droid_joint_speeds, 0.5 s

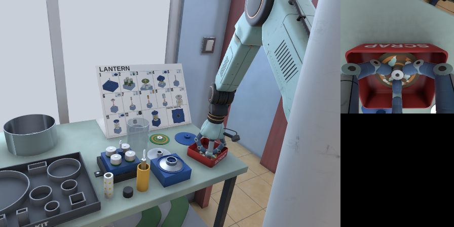R joints 19 41 104 4 30 -105, 460 -163 6, 0 1 -100, 13 99 1, 23, tips 0 -20 132, 17 10 132, -17 9 132. Torso joints 309. Camera -107 358 503, 79 -46 -41, -46 -88 10

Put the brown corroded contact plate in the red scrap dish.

[0.00, -0.12, 0.02, -0.01, 0.10, 0.01, 0.77, 0.000, -0.007, 0.000, 0.006, 0.004, 0.000, -0.008, 0.005, 0.000, 0.000]
